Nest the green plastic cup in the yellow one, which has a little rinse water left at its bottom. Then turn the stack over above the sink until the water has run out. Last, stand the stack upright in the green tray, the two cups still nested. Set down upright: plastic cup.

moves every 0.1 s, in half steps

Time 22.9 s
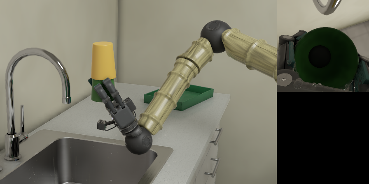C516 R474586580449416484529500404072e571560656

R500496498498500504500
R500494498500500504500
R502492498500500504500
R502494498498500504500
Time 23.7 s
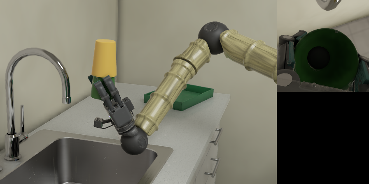C516 R474584580455412486529501404072e569562655

R502496498498500502500e506524510
R502496498498500502500e504520508
R500496498498498502500e502512504
R500498498498498502500
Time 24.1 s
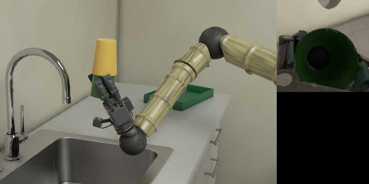C516 R474583580456411487530499404072e570566656

R502496498498498504500
hold
R500496500498500502500
R500496500498500502500
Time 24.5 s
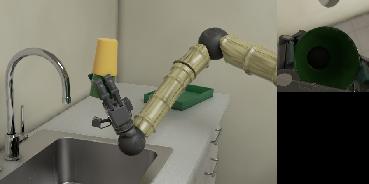C516 R474583580458410488530498405072e569567656

R500496498498498502500e500510502
R500496498496498502500e502520506
R500496500498498502500e506520508
R500498500498498502500e504520506
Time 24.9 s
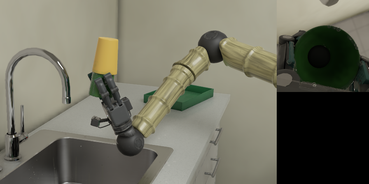C516 R474582580460409490532497405072e569570657

R502496498498498504500e500512502
R502496498e496508498
R500496498498498502500e496506498
R500496498496498502500e494504496
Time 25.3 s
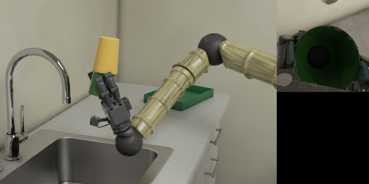C516 R474582580462408491533496406072e569572657

R500496498496498502500e494504496
R500496498498498504500
R502496498498498504500
Re504516504
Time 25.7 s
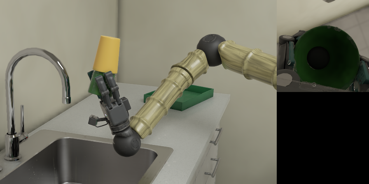C516 R474581580465407492534495406072e568573656

R500496498496500502500e504526506
R500496500496498502500e504522506
Re504508504
hold
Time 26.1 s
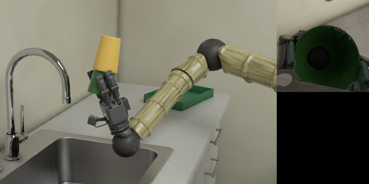C516 R474581580466406494535493407072e569577657

hold
hold
hold
hold
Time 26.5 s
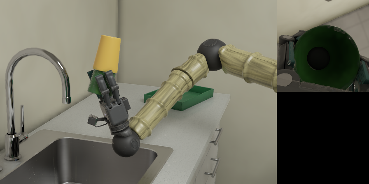C516 R474581580466406494535493407072e569577657

hold
hold
hold
hold
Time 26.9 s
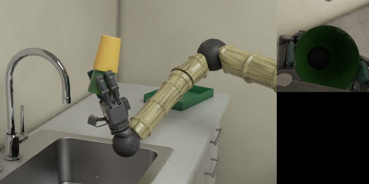C516 R474581580466406494535493407072e569577657

hold
hold
hold
hold
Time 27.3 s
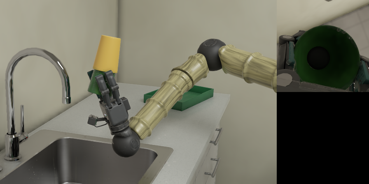C516 R474581580466406494535493407072e569577657

hold
hold
hold
hold
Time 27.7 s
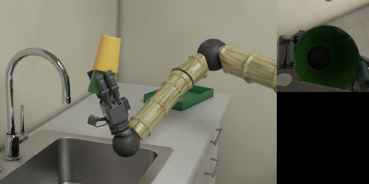C516 R474581580466406494535493407072e569577657

hold
hold
hold
hold
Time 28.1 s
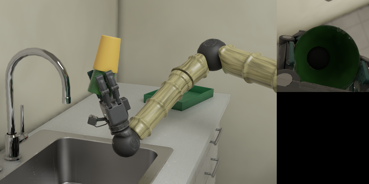C516 R474581580466406494535493407072e569577657

hold
hold
hold
hold
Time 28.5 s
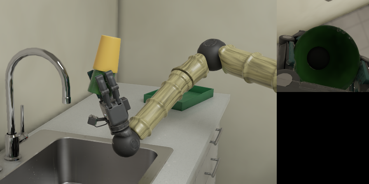C516 R474581580466406494535493407072e569577657

hold
hold
hold
hold
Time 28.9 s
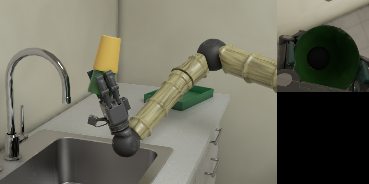C516 R474581580466406494535493407072e569577657

hold
hold
hold
hold
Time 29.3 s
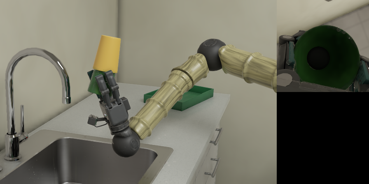C516 R474581580466406494535493407072e569577657

hold
hold
hold
hold
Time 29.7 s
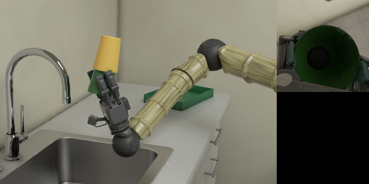C516 R474581580466406494535493407072e569577657

hold
hold
hold
hold
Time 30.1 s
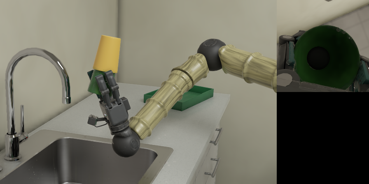C516 R474581580466406494535493407072e569577657

hold
hold
hold
hold
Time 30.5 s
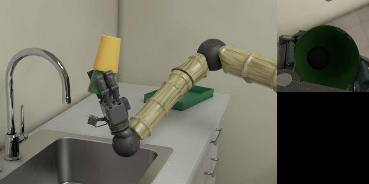C516 R474581580466406494535493407072e569577657

hold
hold
R502500498504504502500
R502500498510510502500
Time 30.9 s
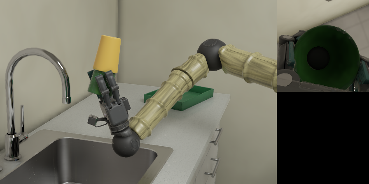C516 R474581580466406493534494406072e569577657

R500502498516516504500
R500504498522520504500
R500504498526524504500
R500504498526526504500
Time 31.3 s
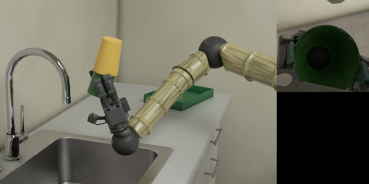C516 R474582580467407484520510402072e570574658

R500506498526524504500
R500508496526524502500
R500510498526524500500
R502512498526524500500
